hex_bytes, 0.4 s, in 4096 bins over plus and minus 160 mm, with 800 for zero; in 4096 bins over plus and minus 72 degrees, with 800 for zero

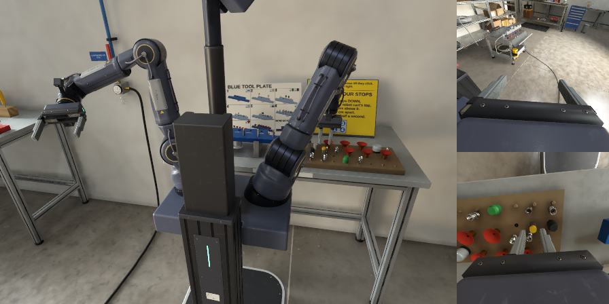R 407 536 1116, 0 100 0, -97 0 24, 30. L -538 312 770, 10 41 -91, -99 0 -11, 110. Base. Camera 608, -2 46 89, 100 4 0

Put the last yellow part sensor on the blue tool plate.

7F380E814800800800BB5800800800800800800000800800800
